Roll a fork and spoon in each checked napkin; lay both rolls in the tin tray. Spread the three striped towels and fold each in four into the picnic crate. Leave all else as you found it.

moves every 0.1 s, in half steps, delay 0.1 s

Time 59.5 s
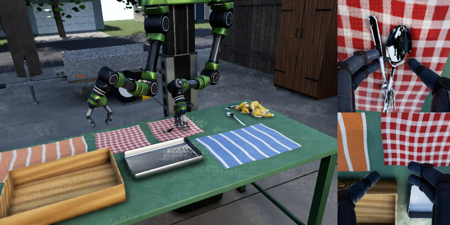C522 R407618537500600500589500546046t500468645i512531647m488531647e461599613 L508652588500600500538500408044t500530645i512469647m488469647e561602668

hold
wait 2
L501496504t500502500i500499500m500498500
L500492506t500503500i500498500m500497500
L500486506
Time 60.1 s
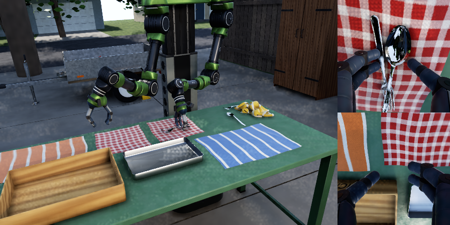C522 R407618537500600500589500546046t500468645i512531647m488531647e461599613 L508652588500600500538500408044t500531645i512470647m488470647e561602668

L498482507i500498500
L499478504
L501476504
L506472504i500499500
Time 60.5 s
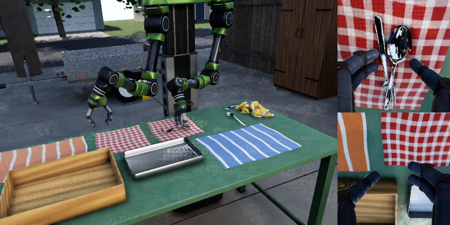C522 R407618537500600500589500546046t500468645i512531647m488531647e461599613 L508650589500600500538500408049t500534645i512468647m488468647e561602668

L512470504t500499500i500501500
L528466507
L543464508i500501500m500501500
L552464509t500496499i500503499m500504499
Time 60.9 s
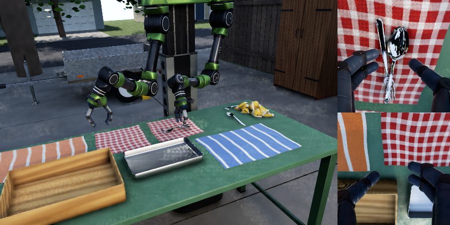C522 R407618537500600500589500546046t500468645i512531647m488531647e461599613 L509645589500600500538500408048t500533645i512468647m488468647e562602668

L550468510t500499500i500501500m500501500
L537478508
hold
hold
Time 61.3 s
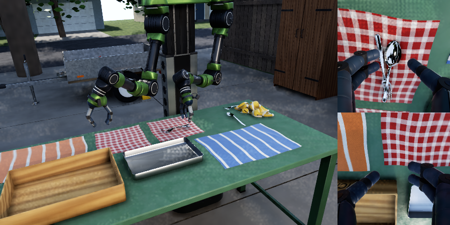C522 R407618537500600500589501546046t500468645i512531647m488531647e461599613 L517640591499600500538500408045t500531645i512469646m488469646e566604671

hold
hold
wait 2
L503498501
L504498501 B499499500
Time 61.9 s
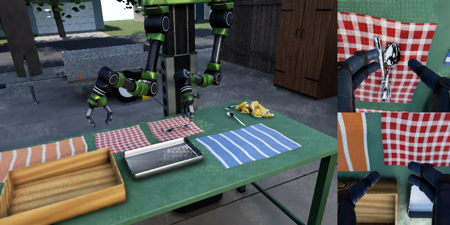C522 R407618537500600500589501546046t500468645i512531647m488531647e461599613 L518640591500600500538500408046t500532645i512469646m488469647e566604671

L506498500 B498498500
L508498499 B497497500
L509498501 B497497500
L513500500 B497496500
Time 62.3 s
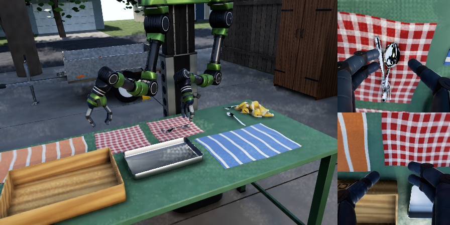C522 R406618537500600500589501546046t500468645i512531647m488531647e460599614 L518639591500600500538500408046t500532645i512469646m488469647e565604672

L515500499 B496496500
L518500496 B496495500
L518498496 B495494500
L520498495 B495494500
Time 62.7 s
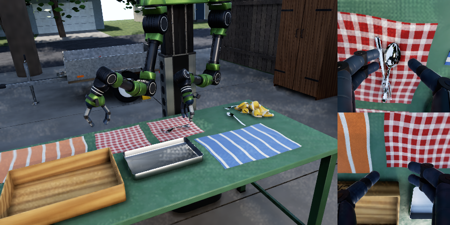C522 R404618538500600500589500546046t500468645i512531647m488531647e458599615 L518640591500600500538500408046t500532645i512469646m488469647e564604673

L520498495 B494493500
L521498495 B493493499
L526498495 B493492499
L528498494 B493492500
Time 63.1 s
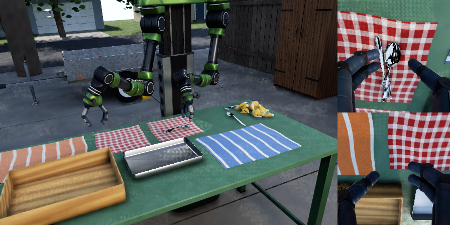C522 R400618539500600500589501546046t500468645i512531647m488531647e454599616 L517640591499600500538500407046t500532645i512469646m488469647e562604674

L530500494 B492491500
L531500491 B491491500
L531500491 B491490500
L533498491 B491490500
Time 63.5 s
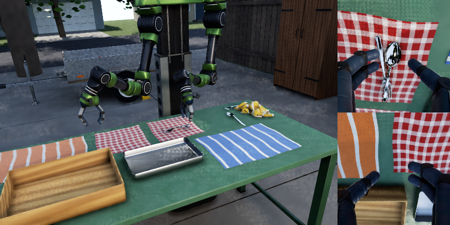C522 R396618541500600500589500546046t500468645i512531647m488531647e450599618 L517640591499600500538500407046t500532645i512469646m488469647e559605676

L533498491 B491489499
L535498490 B490489499
L537498491 B490489500
L539498490 B490489500
